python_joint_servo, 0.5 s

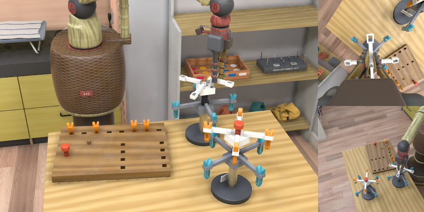R joints -45 42 12 53 0 73 -10, 578 543 288, 0 0 -100, 82 -57 0, 11. Torso joints 276. Camera 1973 252 1059, -84 5 -54, 6 100 0
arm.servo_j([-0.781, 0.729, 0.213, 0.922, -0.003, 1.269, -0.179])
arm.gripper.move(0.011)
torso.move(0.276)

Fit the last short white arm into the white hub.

arm.servo_j([-0.781, 0.736, 0.228, 0.933, -0.003, 1.238, -0.187])
arm.gripper.move(0.007)
